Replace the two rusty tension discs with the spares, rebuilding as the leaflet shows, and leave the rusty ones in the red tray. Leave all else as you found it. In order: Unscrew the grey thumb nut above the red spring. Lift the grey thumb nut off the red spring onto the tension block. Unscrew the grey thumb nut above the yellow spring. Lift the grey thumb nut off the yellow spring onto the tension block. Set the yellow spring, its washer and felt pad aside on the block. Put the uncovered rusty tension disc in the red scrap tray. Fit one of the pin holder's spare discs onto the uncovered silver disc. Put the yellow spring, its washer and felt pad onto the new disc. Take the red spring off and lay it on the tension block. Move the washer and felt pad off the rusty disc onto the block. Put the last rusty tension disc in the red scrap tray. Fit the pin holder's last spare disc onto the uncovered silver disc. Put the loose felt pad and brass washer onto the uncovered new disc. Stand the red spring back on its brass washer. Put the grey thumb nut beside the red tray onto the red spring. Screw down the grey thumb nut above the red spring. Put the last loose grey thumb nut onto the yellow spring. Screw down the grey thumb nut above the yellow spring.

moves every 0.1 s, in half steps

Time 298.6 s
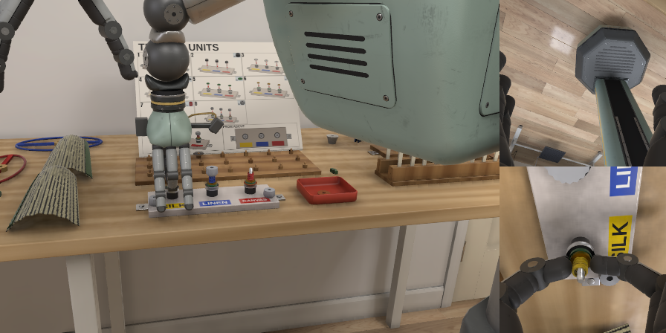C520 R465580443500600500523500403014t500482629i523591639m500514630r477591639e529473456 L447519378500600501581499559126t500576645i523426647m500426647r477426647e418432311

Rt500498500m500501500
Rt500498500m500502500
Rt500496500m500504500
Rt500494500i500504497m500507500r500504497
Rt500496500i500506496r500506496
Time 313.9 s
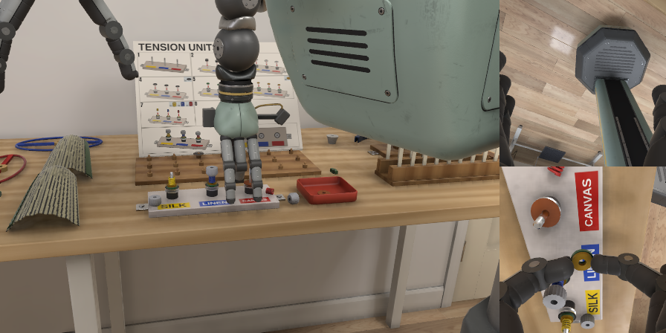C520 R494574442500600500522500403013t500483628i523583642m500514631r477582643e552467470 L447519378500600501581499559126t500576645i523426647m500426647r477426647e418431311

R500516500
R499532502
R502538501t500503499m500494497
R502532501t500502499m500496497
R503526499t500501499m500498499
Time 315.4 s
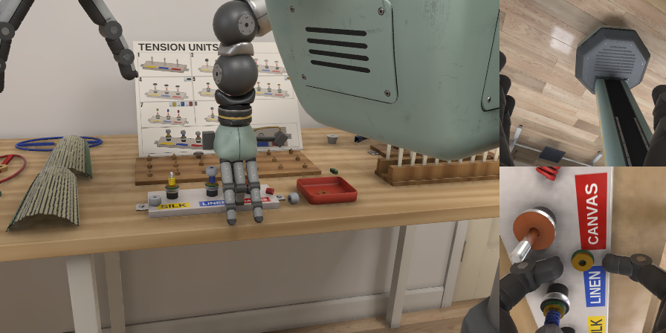C520 R494585443500600500522500403032t500474629i523598633m500524631r477598633e551474470 L447519378500600501581499559126t500576645i523426647m500426647r477426647e418431311

R501494498r500504497
R503478499
R503460499i500503497r500504496
R505440503r500503497
R511430510r500503497e521452503
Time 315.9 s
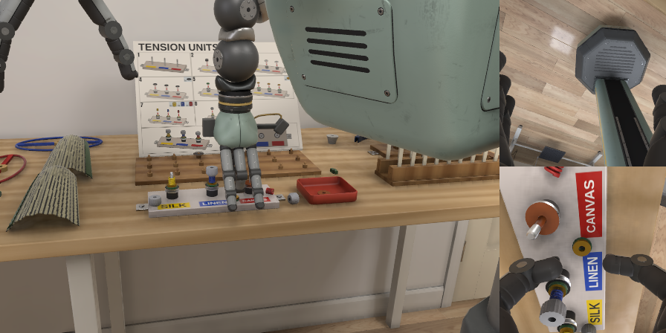C520 R494577443500600500522500403033t500473629i523601631m500524630r477600631e552469470 L447519378500600501581499559126t500576645i523426647m500426647r477426647e418431311

R525446527i500503497r500502498e534458507
R539474540
R536494537
R524502524
R513502510
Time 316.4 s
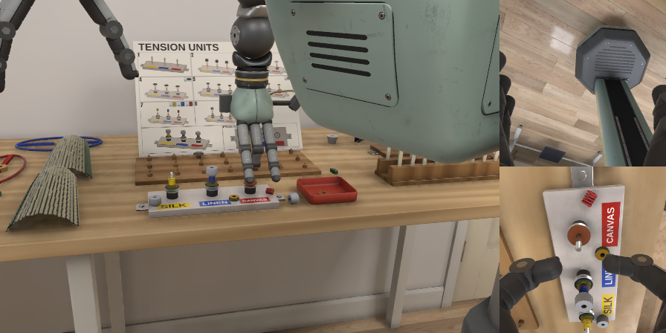C520 R501570451500600500522500403033t500473629i523600631m500524630r477600632e562464473 L447519378500600501581499559126t500576645i523426647m500426647r477426647e418432311

hold
hold
hold
R502516501
R502532501
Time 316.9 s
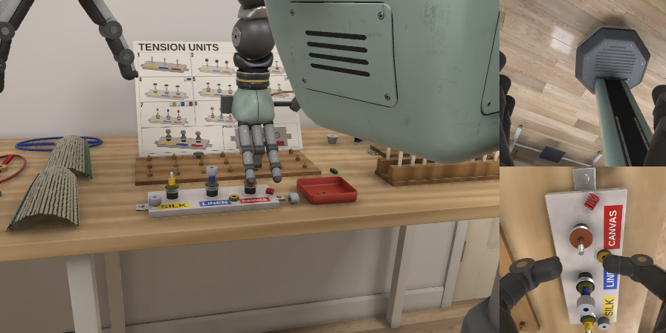C520 R501571451500600500522500403033t500473629i523600631m500524630r477599632e562465473 L447519378500600501581499559126t500576645i523426647m500426647r477426647e418432311

R502536501
R502536501
R501530498
R504520497t500502500i500502498m500499500
R503508499499498502500t500505500m500495500
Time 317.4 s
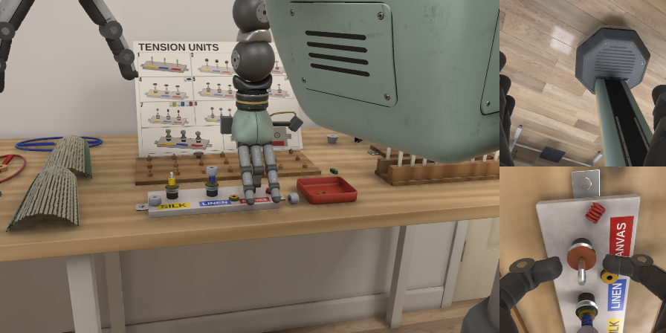C520 R501580451500600500522500403032t500474629i523600631m500524630r477599632e561470473 L447519378500600501581499559126t500576645i523426647m500426647r477426647e418432311

Rt500505500
Rt500504500m500495500
Rt500503500m500495500
Rt500503500m500495500
R501500498502502501500m500495500
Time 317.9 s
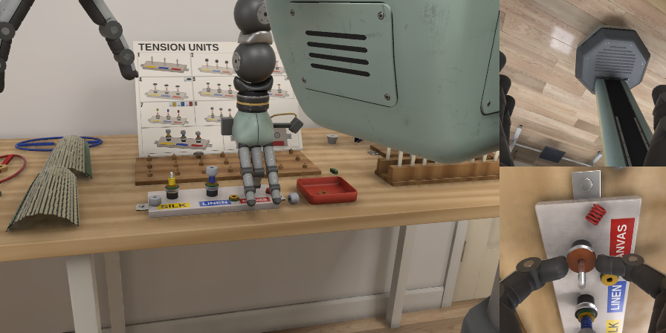C520 R501581451500600500523500403020t500479629i523600632m500517630r477599632e561471473 L447519378500600501581499559126t500576645i523426647m500426647r477426647e418432311

Rt500499499m500499499
R503500499500500500500t500501498i500501499m500496498r500501499
Rt500502498i500497502m500496498r500497502
Rt500503499i500495504m500495499r500495504
Ri500496503r500496503
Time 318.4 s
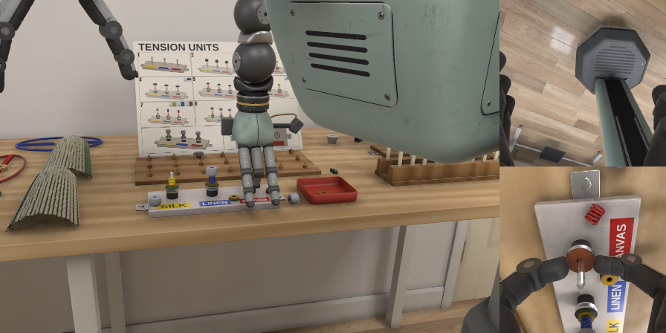C520 R501581451500600500523500403019t500479628i523594636m500516630r477594636e561471473 L447519378500600501581499559126t500576645i523426647m500426647r477426647e418432311

Ri500498502r500498501
R502498501t500503499m500495498r500499500
R502486501
R502474501
R502468501i500499501
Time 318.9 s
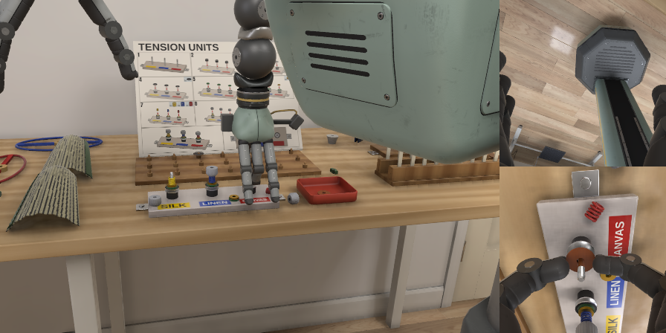C520 R501578451500600500523500403018t500480629i523592638m500516631r477587641e562469473 L447519378500600501581499559126t500576645i523426647m500426647r477426647e418432311

R502466501
R502466501
R503468499e500474496
R503474499e501482498
R503482499e501490498
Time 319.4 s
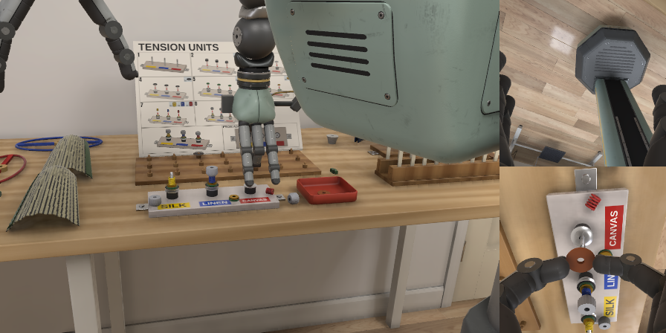C520 R501570451500600500522500403018t500480629i523590639m500516631r477587641e563463473 L447519378500600501581499559126t500576645i523426647m500426647r477426647e418431311

R507480499500498500500
R513476500498494499500
R532482506498484499500
R556494508496472498500
R576500511495462497500
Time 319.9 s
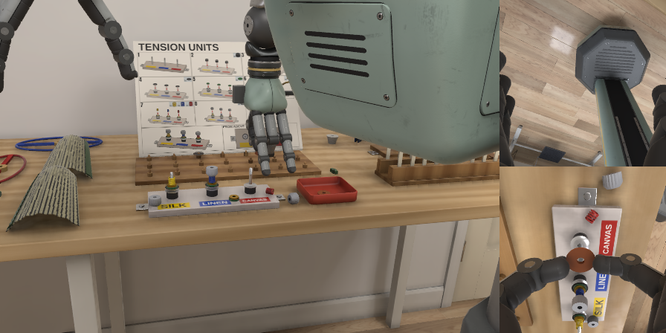C520 R508566452501600499534498406018t500480629i523590639m500516631r477587641e570460474 L447519378500600501581499559126t500576645i523426647m500426647r477426647e418432311

R588500515493456497500
R594498515493454497500
R594500515494454495500e574490501
R593500514495454496500e570488497
R584500513495456496500
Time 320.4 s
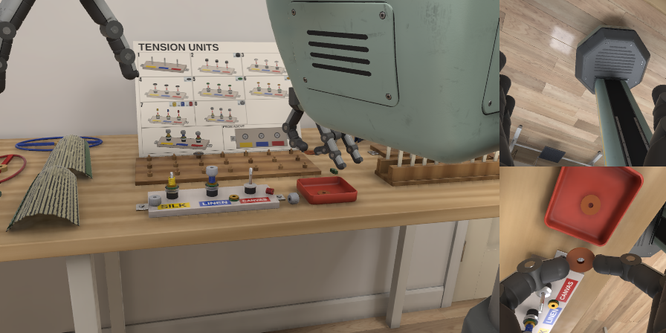C520 R533566457506600494570491429018t500480629i523590639m500516631r477587641e592458475 L447519378500600501581499559126t500576645i523426647m500426647r477426647e418432311

R568510510495464496500
R546522506497476496500
R525530503499488497500
R508532502
R501522498
